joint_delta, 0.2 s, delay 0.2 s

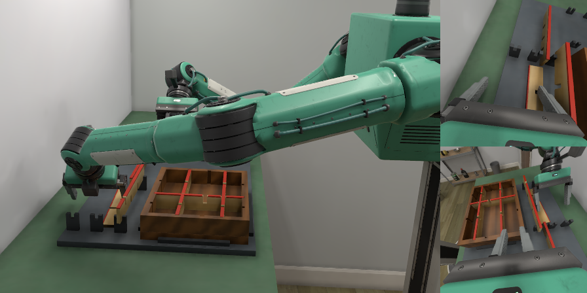R joints 38 32 -29 102 -94 84 -45, 586 -115 143, 2 76 -65, 100 -3 0, 27. L joints 78 17 -97 53 -54 53 -69, 754 16 33, 2 -64 -76, -100 -3 0, 110. Torso joints 658. Base. Camera 476 1137 510, -1 -96 -29, -100 0 4

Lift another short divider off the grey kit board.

R501499500499500500500500 L499496499493498500497500 B500500500
